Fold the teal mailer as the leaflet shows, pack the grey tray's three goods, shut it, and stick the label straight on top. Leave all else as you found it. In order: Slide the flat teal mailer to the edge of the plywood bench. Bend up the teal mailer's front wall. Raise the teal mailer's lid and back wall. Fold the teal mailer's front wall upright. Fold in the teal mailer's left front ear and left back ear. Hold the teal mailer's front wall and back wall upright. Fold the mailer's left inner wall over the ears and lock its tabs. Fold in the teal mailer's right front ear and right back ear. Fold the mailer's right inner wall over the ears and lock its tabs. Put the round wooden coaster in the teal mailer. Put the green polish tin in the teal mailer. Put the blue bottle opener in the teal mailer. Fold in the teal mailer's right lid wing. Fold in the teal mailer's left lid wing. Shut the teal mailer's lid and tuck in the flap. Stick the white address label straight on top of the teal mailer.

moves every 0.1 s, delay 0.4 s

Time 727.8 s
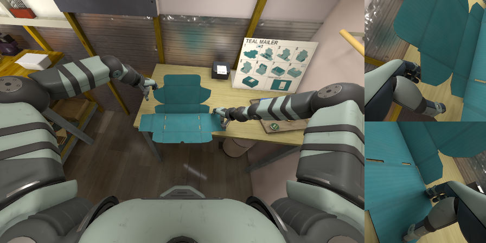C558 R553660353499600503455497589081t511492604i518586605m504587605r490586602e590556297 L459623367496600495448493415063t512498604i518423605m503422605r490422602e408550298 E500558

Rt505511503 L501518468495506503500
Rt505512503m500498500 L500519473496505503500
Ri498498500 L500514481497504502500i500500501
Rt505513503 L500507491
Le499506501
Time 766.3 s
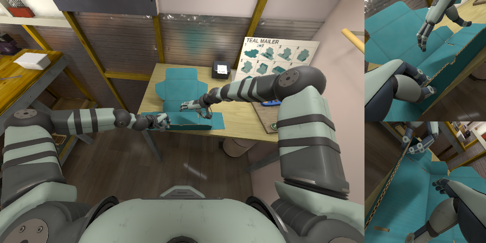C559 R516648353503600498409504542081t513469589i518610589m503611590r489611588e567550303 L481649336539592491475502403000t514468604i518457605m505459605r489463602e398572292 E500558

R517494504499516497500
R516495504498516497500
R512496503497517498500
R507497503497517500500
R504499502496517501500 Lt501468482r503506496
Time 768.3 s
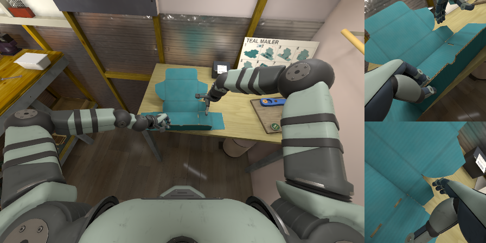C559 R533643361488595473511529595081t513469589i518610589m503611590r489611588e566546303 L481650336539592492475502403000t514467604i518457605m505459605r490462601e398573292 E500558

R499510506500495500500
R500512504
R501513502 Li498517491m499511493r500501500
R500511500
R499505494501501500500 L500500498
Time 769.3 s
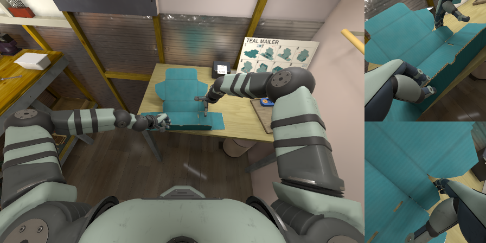C559 R532650362489596473507528596081t513469589i518610589m503611590r489611588e564551304 L481650336539592491475502403000t513467604i518457605m503459605r490461601e398572291 E500558

R495497485503507500500 L501500498499501500500t501468481m499512493
R495497484503507500500
R494498484503506499500e498500500
R495501485505506499500e496501501 L500500499
R496505490509504498500i501497502e492504503 Lm501510494r500502499
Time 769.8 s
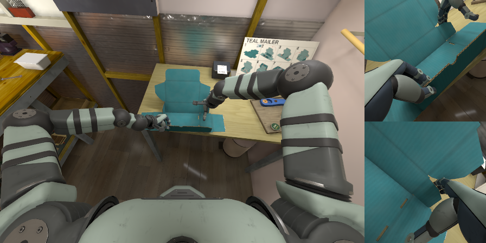C559 R531648356487597479514523596081t513469589i517611589m503611590r489611588e566546303 L480650335539591489474499403000t513467604i518457605m506458605r491461602e398572291 E500558

R498507494511501497500m501500501
R499505497508500498500i502497503 Lm501509495
R500503498503499499500t499501500i502497502 Lm502507496
Ri503497502 Lm501509495
Lm500510494
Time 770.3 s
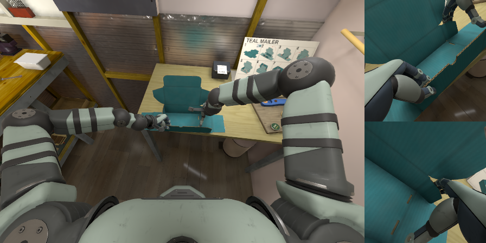C559 R528648349487599491526512596081t513469589i517612589m503611590r489611588e564545303 L480650335539591488473499404000t513467604i518457605m503459605r490461602e398572292 E500558

R499501498
R500501498500498500500t498499500i503497502 Lm499511493
R503500498499492500500
R507499499497486500500 L501500500500499500500m500510494
R509498499497483500500i504498502 L501499500499498500500
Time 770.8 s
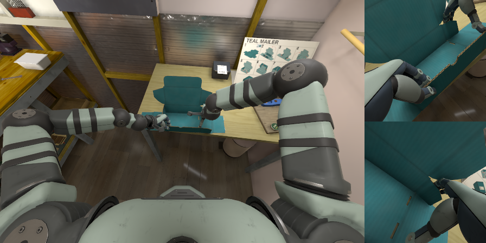C559 R528649349489599498527505596081t514469589i517610590m504611591r489611588e563546303 L480650335539591488473498404000t513468604i518457605m505459605r490461602e398572292 E500558

R509498500497482500500t497499499 L501499501498497500500
R509498500497483500500t500500499 L502500501498496500500t502467481i498516492m499511493
R510498500497483500500 L501499500498495500500
R510497500497483500500t502500500
R509497499498485500500m500500499 L501500500
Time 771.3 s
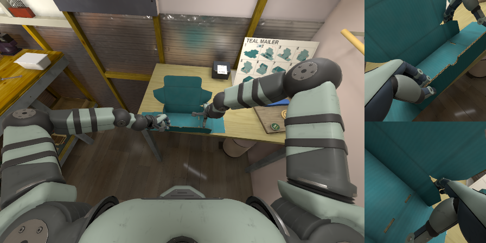C559 R531648349490599493508508599081t512469589i518610590m504611591r489611588e571544301 L480650335539591488475497403000t513468604i518457605m505459605r490461602e398572292 E500558

R504498499499490500500i500497502 Lm500510495r501504498
R499499499
Ri499497502
Rm501502499 Lt503467481m500511493r500503499
hold
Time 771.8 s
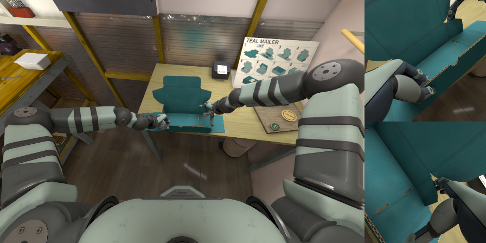C559 R536647349493599486481513597081t513469589i520610590m503610592r489611588e577543298 L480650335539591488480495402000t512468604i517457605m504459605r490460602e399571292 E500558

R499500498
R498500498500501499500i499496502 Lm501509495r501504498
R495500498499507499500
R491499498499514500500m502501499
R490499498500517500500 Lm502507496r500503498
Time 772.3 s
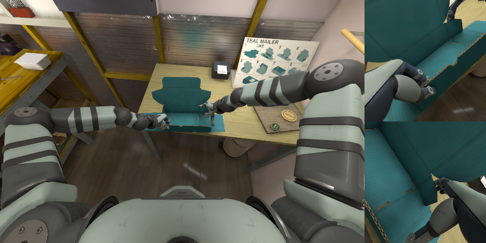C559 R536647349494599485478513597081t513469589i519611589m502610591r489611588e578543298 L480650335539591488480495402000t512468604i517457605m503459605r490461602e399571292 E500558

R490499498500518500500 L500500498501500500500
R490499497499518499500i500498502
R490499498499517499500 L500500498501499500500
R490499498500517500500
R491500497501516500500i501498502 L501500499501500500500
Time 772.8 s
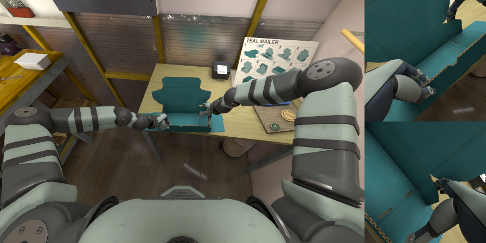C559 R532647349490599486498514599081t513469589i518609590m504611591r489611588e571543300 L480650335539591488480496402000t512467604i517457605m502459605r490461602e399571292 E500558

R494503497505510499500i501499502m499499501 L501500499
R498506498509504497500e491509504
R500505498507500498500e495508503
Ri501497501e497505502
R501504498i502498501
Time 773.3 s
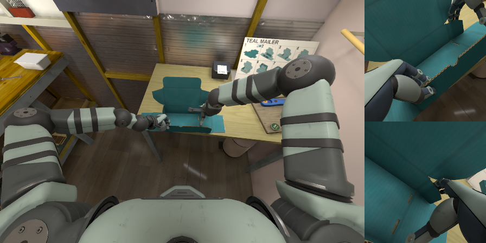C559 R527647349487599489527514595081t513469589i517609590m504612590r489611588e563544302 L480650335540591489480497402000t512467604i517457605m501459605r489460602e398572292 E500558

hold
Rt499501501 Lm503509495
Ri501498501 Lt502474487i499513494m502507496r501503499
R500504499t498501501 Lt500491497i500504498m501502499r500501500
R500505499i501499500 Lt500501500i500499500m500499500r500499500
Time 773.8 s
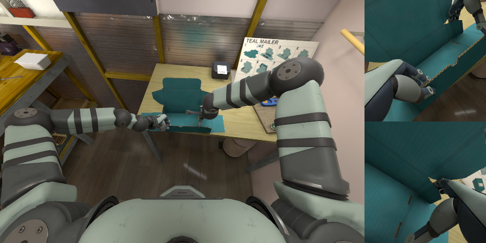C559 R527648349488599497531506595081t514468588i517609590m503611591r489611588e561545304 L480650335540591490480498402000t512467604i517457605m501459605r489460602e398572293 E500558

R500506498
R501507498 L501498500500500501500i500499500m500499500r500499500
L502489500502502504500t500500499i500499500m500499500r500498500
Rt498502502i502498501 L502479500504504507500t500502500i500497500m499497500r500496500
Ri502498502 L495477495507506507500t500505500i500493500m500492500r500491500
R501506499503500498500 L485481488510508505500t501509500i500490500m500489500r500488500
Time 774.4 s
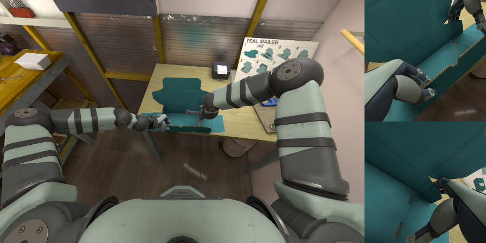C559 R527648349488599496531507595081t513468588i518610589m503611591r489611588e561546304 L480649335539591490480497402001t512470605i518456605m501457605r489459602e399572293 E500558

Ri501498502 L474487480513510503500t501510500i500489500m500490500r499487501
L468493476514510502500t501510500i500488500m501489500r500488500e459512456
Rt497502503 L468500478515509500500t500510500i500488500m502487500r501490500
L470506483516507500500t500511500i500489500m502487500r501489500
Ri500498502 L472514489517502499500t500511500i500489500m501488500r500488500
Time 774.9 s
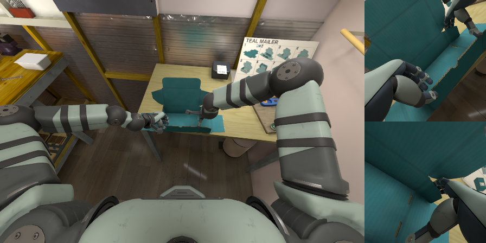C559 R526648349488599496531507595081t513468588i519610589m503611591r489611588e560546304 L476640332530596498470508405017t512477604i518447605m501448605r489449602e395566290 E500558

L474522494518497498500t500511500i500489500m500489500r500487500
Rt499503503 L474528497518494498500t500511500i500489500m500489500r500487500
L474529498518494498500t500512500i500489500m500489500r500489500
L474530499519494497500t500511499i500489500m500489500r500491500
Rt500503503i500497501 L474530499519493497500t500510497i500491499m500489500r500489499
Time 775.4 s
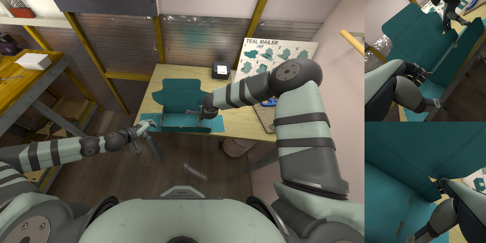C559 R527649349488599496531507595081t512468588i518610590m503611591r489611588e561546304 L458645324531591527462537416055t512495605i518427605m503428605r490428602e377577263 E500558

L474530498518493498500t500510496i500491497m500489498r500488497
L475530498518493498500t500511494i500490495m500489495r500488495
L479531499517492498500t500511494i500490494m500489494r500491495e523549494
Rt499503504i500499501 L484532501514491498500t498507496i500492495r500493496e525551485
L493532505508489499500t500502498i500493495e527545484
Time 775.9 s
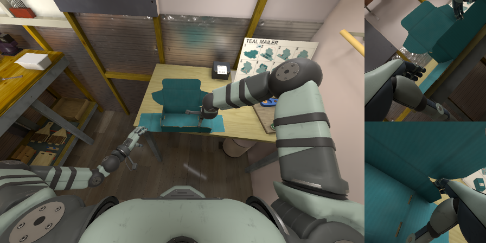C559 R527649349488599496531507595081t512468588i518609590m503611591r489611588e561546304 L444660323530578556472563427081t513510603i518411604m503412605r490412602e380591263 E500558

L501530511502487500500i500495496e528536488
Rt500504504 L503519519t501500500i500496496e519521495
Ri501499501 L502506523499497501500e509508501
L500500516e502501502
Li500499499
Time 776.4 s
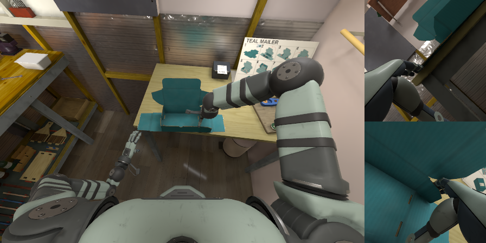C559 R527648349488599496531508595081t512468589i517610590m503611591r489611588e561546304 L436678326519561577486579441081t512521597i518403601m503399599r489399596e396619258 E500558

L501500501500500500500
hold
hold
L499488500499503500500t500498501i500501501m500502501r500502501
R502506499 L498475499498506500500t500495503i500505503m500505503r500505503
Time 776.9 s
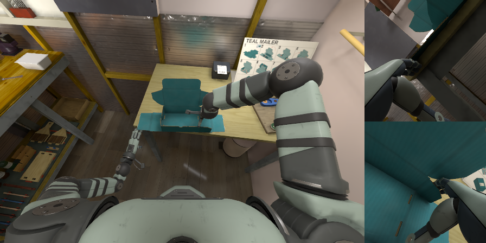C558 R527648350488599496531507595081t513468588i518610589m503611591r489611588e561546305 L436680333517561577487579440081t513521597i518400597m503399599r489399596e398621258 E500558

Rt500505505 L498467500497509501500t500492505i500508505m500508505r500508505
R502505499 L500464501497512501500t500490505i500510506m500509505r500510505
Ri500498502 L502466502496515502500i500511505m500510503r500511503
L504470503495516503500t500492503i500511503m500510501r500511502
L506472504494517504500t500491502i500511501m500511500r500510501
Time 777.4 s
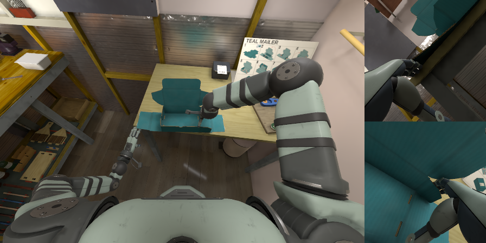C559 R527648349488599496531507595081t513468588i518610590m503611591r489611588e561546304 L436673332521563575483578440081t512519599i518403600m503404601r490402598e394616258 E500558

L507474505493517504500t500491501i500509500m500510500r500510500
Ri500498501 L508476506493516504500t500493500i500508500m500511500r500510500
L509477507493516505500t500493500i500504500m500505500r500505500
Rt499506505 L511478508493515506500i500504500m500504500r500505500
L514478509493515507500t500496500r500503500
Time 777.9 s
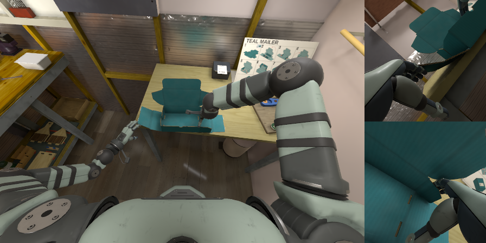C559 R527648349489599496531507595081t513468588i517610590m503611591r489611588e561546304 L438657334537570561462571441071t512505605i517422606m503421605r490419602e380594259 E500558

Ri502499501 L516480510493515508500t500496500e501489509
L517482511493515508500
L518484511494515508500t500499500i500501500
L519485512494514508500t501492500i500505500m500503500
L520487513494514509500t501485499i500508499m500505499
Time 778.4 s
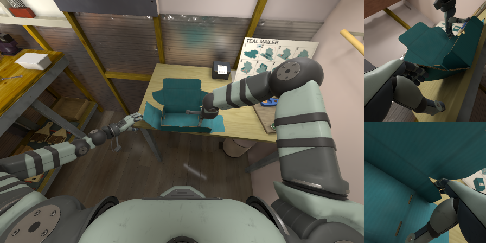C559 R527648349488599496531507595081t513468588i517610590m503611591r489611588e561546304 L445644338543582537436557448053t512495605i517430606m503429605r490429602e377580260 E500558

L520490514495514510500t500499500i500497500m500499500
Rt499507506i502498501 L520492514496514510500i500493500
L520494514496514509500
L519499513498515504500m501497501
L516504511500517499500t500502500i501498500m501498500
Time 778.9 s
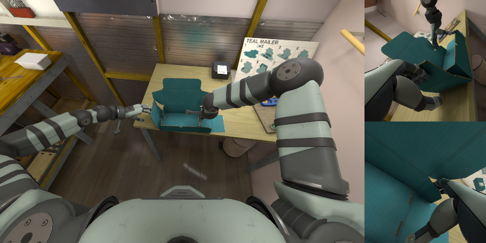C559 R527648349489599496531507595081t513468588i517610590m503611591r489611588e561546304 L454637344538591518418542461037t513485604i517436605m503433605r490429602e381576271 E500558

L514508509501517497500
L514510508501516496500i500501500
Rt498507506 L513513505500511498500
L511516502500505501500m500501500
L508518500500501503500i500498500
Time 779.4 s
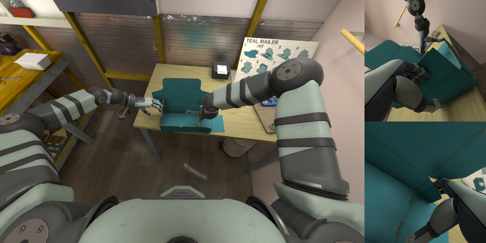C559 R527648349488599496531507595081t513468588i518610590m503611591r489611588e561545304 L463637351534594504407535489051t513492605i518429605m504429605r490429602e396572291 E500558

L506520499500500505500
Ri501499501 L504520499500500509500m499501500
L504518499500499513500
L506515499500499516500e515494510
L506515498499499516500i500501500m500502501e517494510
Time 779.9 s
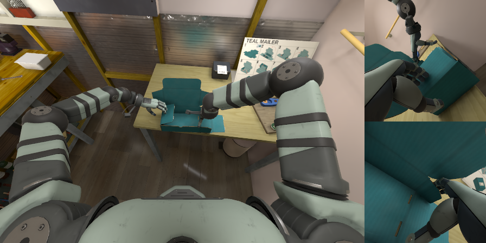C559 R527648349488599496531507595081t513468588i518610590m503611591r489611588e561545304 L468643352535594500406535500051t513492605i518429605m504428605r490429602e404575297 E500558

L504510499499499511500m500503501e513497507
Li500502500
Lm500503500
hold
hold
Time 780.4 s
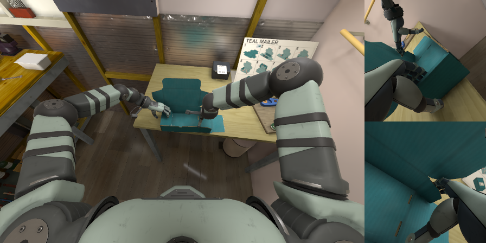C559 R526648349488599496531507595081t513468588i518610590m503611591r489611588e560546304 L470651352513599500401513500052t513492605i518428605m503428605r490429602e411573301 E500558

Rt498508506 Li500502501
hold
Rt497508506 Lm500503499
Li499502500
hold
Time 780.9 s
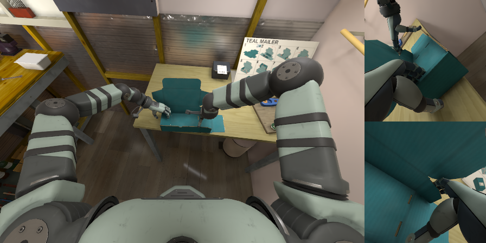C559 R526648349488599496531507595081t513468588i518610590m503611591r489611588e560545304 L470651352511599500401511499051t513492605i518429605m503429606r490429602e412572301 E500558

hold
Li500502499m501503500
Rt498508507 L501501500500500502500t500498499i500498499m500501500r500503500
R501506499 L504503500500501506500t500495500m500500501r500507500
L506503500500501507500t500492500m500500501r500505500
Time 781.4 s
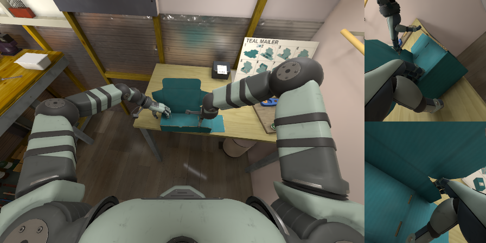C559 R526648349488599496531507595081t513468588i518610590m503611591r489611588e560545304 L470652352511599500401511499050t513492605i517430606m503429605r490429602e412572301 E500558

Ri500499502 L507502499500501504500t500495500m501500500r500499500
L506503499t500496500m500500499
L503507500500500501500t500496500
Ri500497502 L501510500500500502500t500494499i500505500m500503500r500501500
Ri501497501 L500510500500500503500r500501500
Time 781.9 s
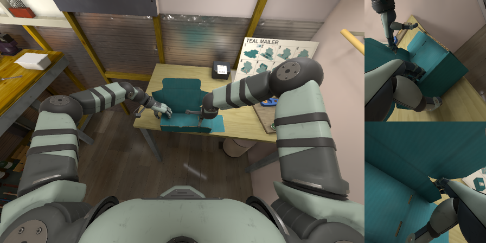C559 R526648349488599496531507595081t512468588i518610589m503611591r489611588e560545304 L472652352504600500400504500045t513486605i517428605m503429606r490433602e415571303 E500558

Ri501497501 L500508501t500496499i500506500m500504500
L500505500t500497500m500504500r500501500
Lt500497500i500504500m500504500
Lt500496499i500504500r500501500
Lt500494499i500505500m500504500r500501500
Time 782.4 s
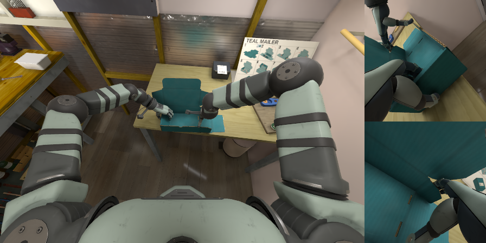C559 R526648349488599496531507595081t512468588i518610590m503611591r489611588e560545304 L473656353501600500400501501036t513480604i517431605m504431605r490431602e418572304 E500558

Lt501493499i500505500
Rt499508507 Lt501492498i500505499m500504499r500502500
Ri501498501 Lt501491498i500506499m500504499
Lt501490497i500506499m500504499r500502500
Lt501489497r500502500
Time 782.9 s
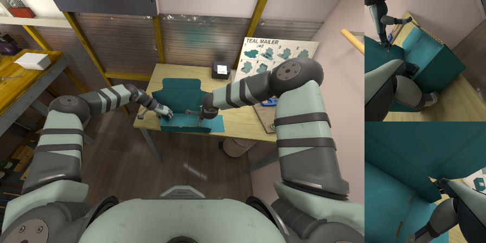C559 R526648349488599496531507595081t512468588i518610590m503611591r489611588e561545304 L473657353500600500400500501028t513477604i517436605m504435605r490432602e418573304 E500558

Rt499509506i501499501 L500499500500500497500t501487496i500506499m500504499r500502500
L498498500500500493500t501486496i500507499r500502500
L496499499t501485496i500508499m500505499r500503500
L495499499t501485495
L497499500t501486495i500510498m500507499r500503499
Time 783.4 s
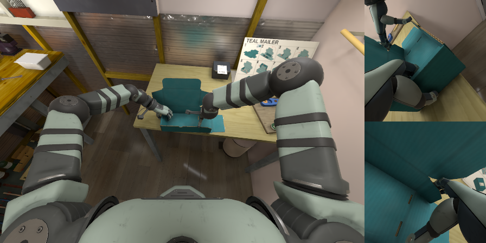C559 R527648349488599496531508595081t512468589i518610590m503611591r489611588e561545304 L473657353501600500400501501025t513476603i517438605m504437605r490435602e418573304 E500558

Lt501485494i500513497m500508498r500503499
Rt499509507 Lt501485494m500509498
Lt501483494i500514497
Ri499498501 Lt502482493m500509498
Lt502480492i499515496r500503500
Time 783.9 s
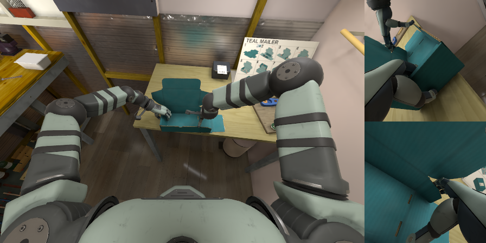C559 R526648349488599496531507595081t513468588i519610589m503611591r489611588e560545304 L471657352507600500400507501022t513472603i518438605m504437605r490437602e415574303 E500558

hold
Lt502478491i499516496m500510497
hold
Lt502476489i500518495m500511496r500504499
hold
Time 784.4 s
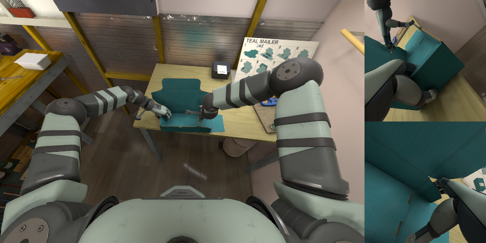C559 R526648349488599496531507595081t513468588i518610589m503611591r489611588e560545304 L471657352507600500400507501021t513472603i518439605m504438605r490438602e416574303 E500558

Rt499509508i499499502 Lt502474488i499519495m500512497
Lt503474487r500503500
Lt503474486i499518494m500510497r500503500
Lt503474486m501510497r500503500
Ri501498501 Lt503475487r500504499
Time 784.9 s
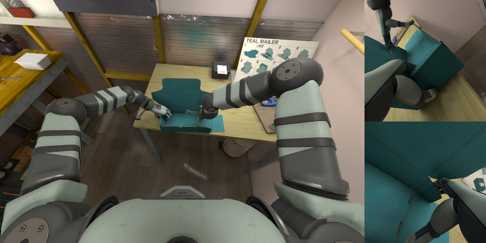C559 R526648349488599496531507595081t513468588i517610589m503611591r489611588e560545304 L471657352507600500400507501015t513470603i517442605m503441604r490440601e416574303 E500558

hold
Rt500509507i502497501 Lt504477488i501513495m500506498r500503500
hold
Ri502498502 Lr500502500
Ri502498502 Lt504476487m500507498r500503499
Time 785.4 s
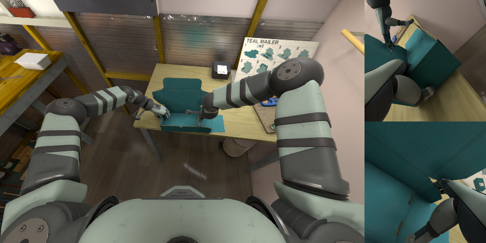C559 R527648349488599496531507595081t512468589i516611590m503611591r489611588e561545304 L470657353506600500400506500004t512464601i516448603m504447603r490445601e416574303 E500558

hold
Ri502498502
Ri502498502
Lt503478489i499512496m500506498
Ri502497501 L504500499500500502500t503480490i499510497m500505498
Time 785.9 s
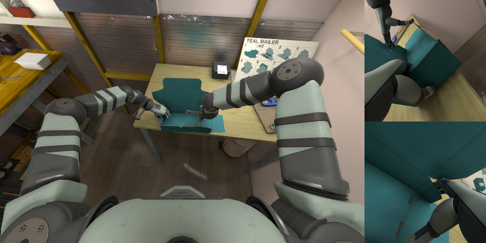C559 R527648349488599496531507595081t512468588i517610590m503611591r489611588e561545304 L470657353506600500400506500004t513465602i518449603m504448604r489446601e416574303 E500558

Rt500510507 L504502499500500505500t502482491i499509497m500504498
Ri502498501 L504503498500500507500t502483492r500501500
L504504498500500507500t502484493i500508498m500503499
L504506498500501507500i500507498
L504507498499501507500
L503507498499500505500t502484493m500502500r500501500
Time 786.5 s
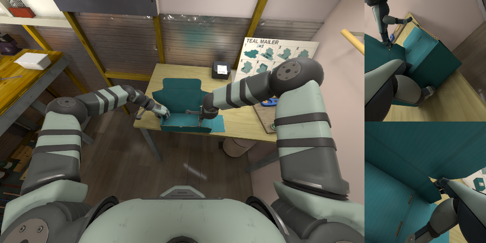C559 R527648349488599496531507595081t513468588i518609590m503611591r489611588e561545304 L470658353500600500400500500004t513465602i517449604m504448604r489447601e418573304 E500558

L502506498499500501500i499506498
L502504498499500496500
Rt499510508 L501501498500500492500m500502499r500502500
L501499498500500490500
L501497499500500490500
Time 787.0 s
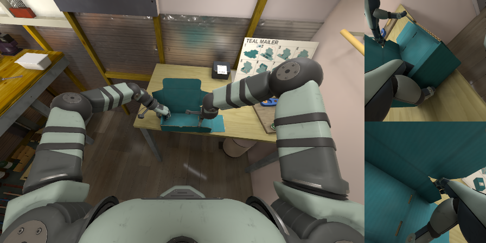C559 R527648349488599496531507595081t513468588i518610590m503611591r489611588e561546304 L470658353492600501400492500005t513466603i518450604m504448604r489447601e421571306 E500558

R501506499i501499502 L502497499500501494500t502485493r501503499
L502497499t502484494i500508498m500504499
hold
L503498499t502484493i500508497
hold
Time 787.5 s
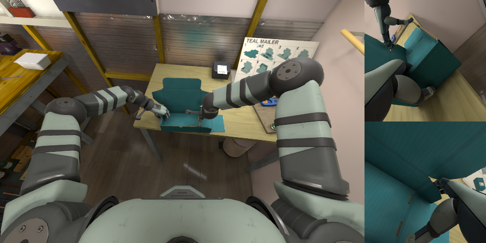C559 R527648349488599496531507595081t513468588i518610590m503611591r489611588e561545304 L470658353506600500400506500005t513466603i517449604m504447604r489447602e416574303 E500558

R502505499501499499500t500510508 Lt502485493
R505500499496496500500i501497501 Lt502486495i500507498
R508494499492493502500 Lt502487495i500506498m500503499
R509494494494494500500 L503499499500503500500
R509496488497496498500t500497498i501498501 L502499499500505500500t502488495
R507497486499496497500t500493494 L501499499500506500500
